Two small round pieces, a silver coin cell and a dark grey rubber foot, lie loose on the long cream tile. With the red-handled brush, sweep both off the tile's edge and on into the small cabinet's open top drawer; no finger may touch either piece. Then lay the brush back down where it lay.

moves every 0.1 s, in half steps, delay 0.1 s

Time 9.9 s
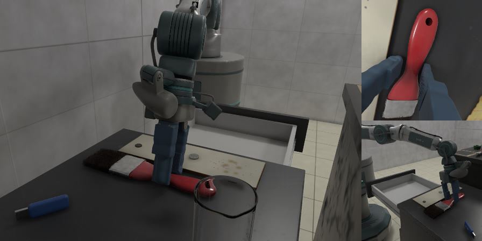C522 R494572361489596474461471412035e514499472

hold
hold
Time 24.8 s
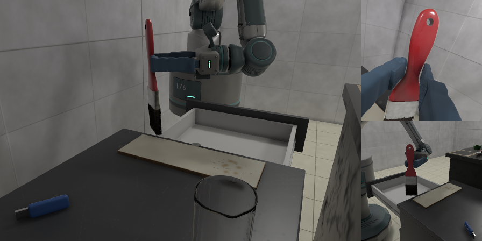C522 R482528421400505494494498600027e539452485

R500508502
R500506502
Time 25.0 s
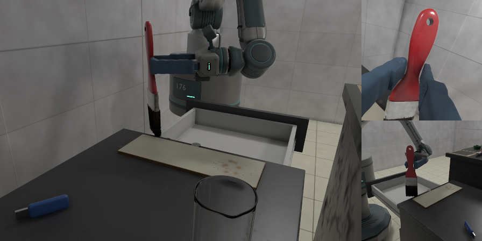C522 R482529421400505494494498600027e539453484

R500506502
R500496502
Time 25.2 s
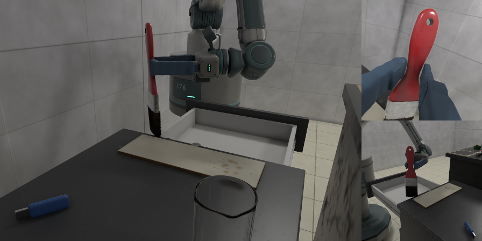C522 R482530421400505494494498600027e539453484

hold
hold
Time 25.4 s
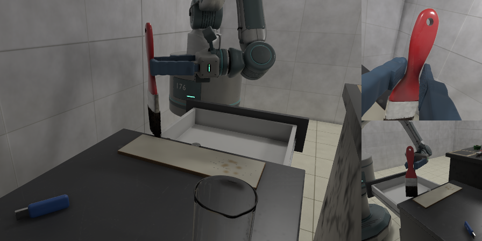C522 R482530421400505494494498600027e539453484

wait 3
R507496493
R516496484
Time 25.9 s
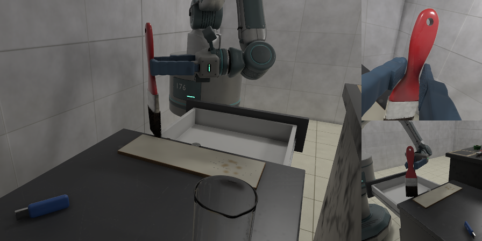C522 R482530420400505494494498600027e539453484

R532496481
R546496479
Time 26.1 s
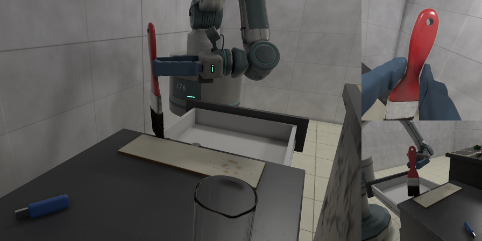C522 R486530418400505494494498600027e541455483

R554496478
R552496479
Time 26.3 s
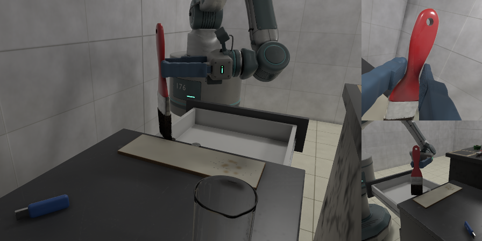C522 R490530415400505494494498600027e543456483

R550496479
R550496479
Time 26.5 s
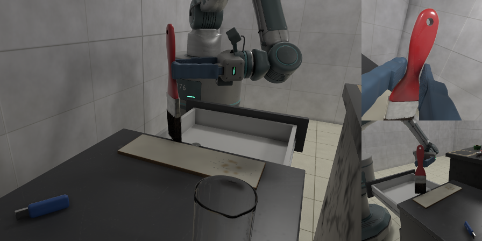C522 R496530413400505494494498600027e546459482

R553496485
R551496491
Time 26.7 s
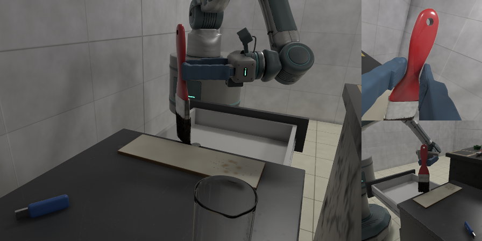C522 R502530410400505494494498600027e549461482

R548496499
R539498506
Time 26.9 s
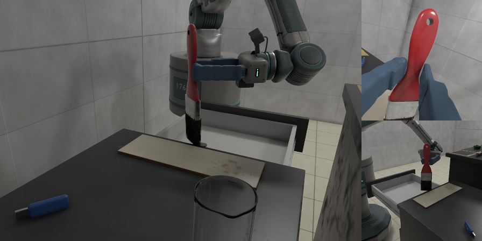C522 R507530409400505494494498600027e552463482

R523496508
hold
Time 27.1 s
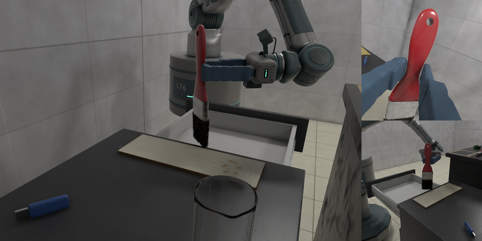C522 R511530410400505494494498600027e555464482

hold
hold
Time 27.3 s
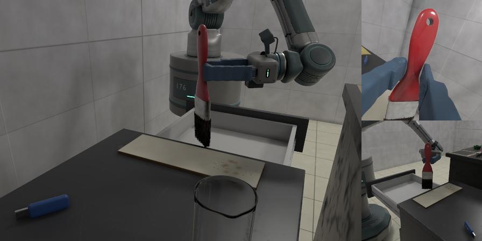C522 R511530410400505494494498600027e555464482

hold
hold
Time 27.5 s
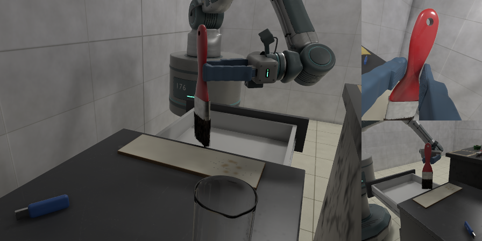C522 R511530410400505494494498600027e555464482

hold
R489484495502494500500
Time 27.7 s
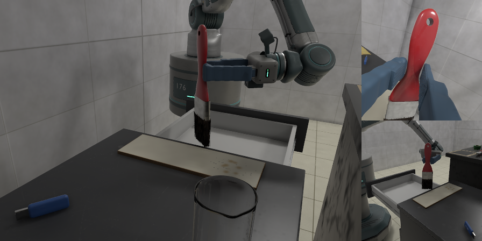C522 R511530410400505494494498600027e555464482

R476468486504484498500
R459456470509468493500
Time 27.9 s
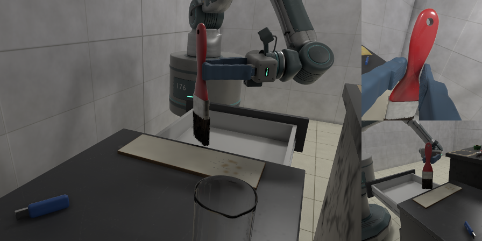C522 R510528409401505491490497599027e555463483

R447452453515454490500
R440464442519446490500
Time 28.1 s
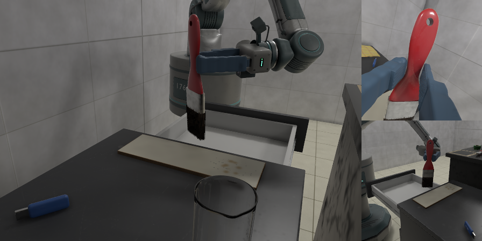C522 R505524405403509477477493597027e552456485

R437478434523444490500
R443494429525444489500
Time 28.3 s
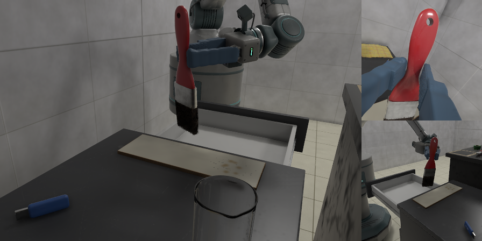C522 R496520396412516455453485587027e542443491

R452502428525446489500
R463506429525446491500
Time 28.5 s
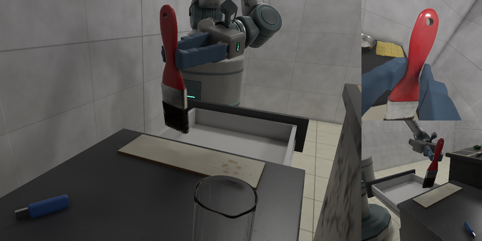C522 R492521390420522444440481578027e538440493

R471508433525444493500
R481510436526444495500
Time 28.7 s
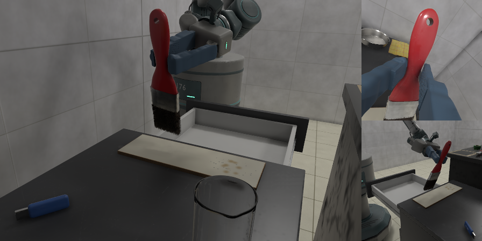C522 R488522382433530432426477563027e531437494

R492512439528444499500
R502516441528444503500
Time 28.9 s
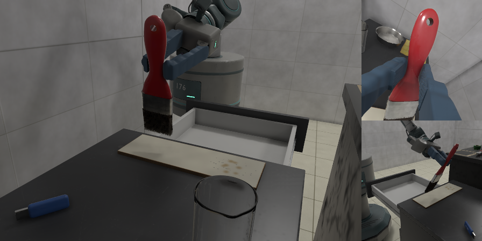C522 R487524373452540422412471538027e522435496

R509518447531444505500
R517524454531446509500
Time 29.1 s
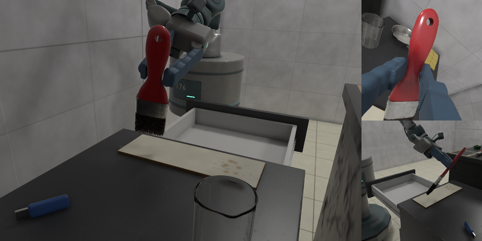C522 R487526369464546419408467522027e520436495

R522526460531446513500
R527534465532448519500
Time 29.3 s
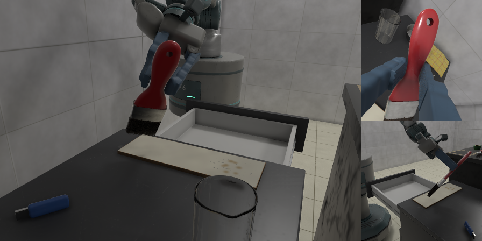C522 R490529363481557420408461494027e515440493

R527538471534448521500
R528546479537450524500
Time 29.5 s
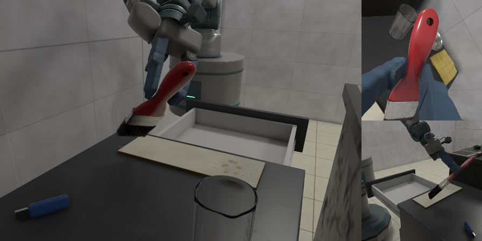C522 R492533360489564424413457477027e513442491

R521552486537454528500
R513562493537456530500
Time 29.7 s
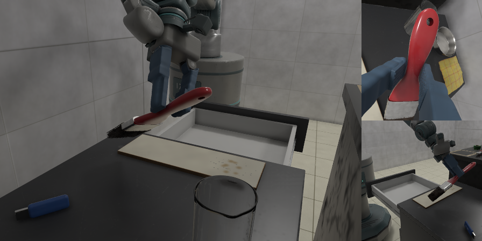C522 R494539358496574432423454455027e512448488

R506568495537460532500
R498578496534466535500
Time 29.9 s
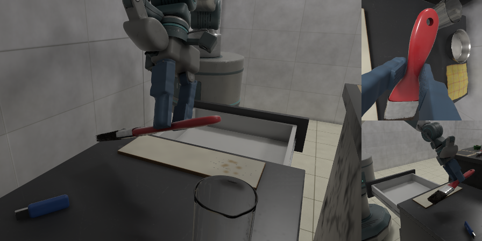C522 R495546357497582443437454437027e512456483

R491584495530474533500
R492580497523482528500
